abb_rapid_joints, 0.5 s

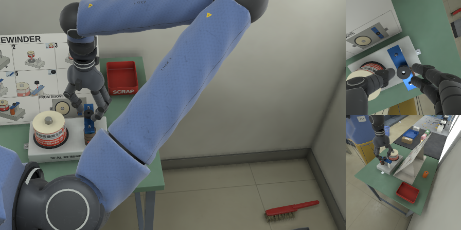R joints 130 33 -120 132 -64 21 -72, 559 -127 152, -1 0 -100, -23 -97 0, 34, tips 0 -29 177, 15 27 178, -15 27 178. Torso joints 566. Camera -440 -446 1203, 70 4 -71, 12 -99 7
MoveAbsJ [130.1,33.1,-119.8,132.1,-63.9,20.8,-71.9], vmax, fine, tool0;
g_MoveTo 33.9;
Set_thumb [0.0,-29.1,176.7];
Set_index [15.2,27.2,178.0];
Set_middle [-15.2,27.2,178.0];
Set_torso [565.8];

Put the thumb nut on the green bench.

MoveAbsJ [128.8,33.8,-118.2,132.3,-65.2,20.0,-17.1], vmax, fine, tool0;
g_MoveTo 34.0;
Set_thumb [0.0,-29.0,177.0];
Set_index [15.2,27.0,177.9];
Set_middle [-15.2,27.1,177.9];
Set_torso [566.7];
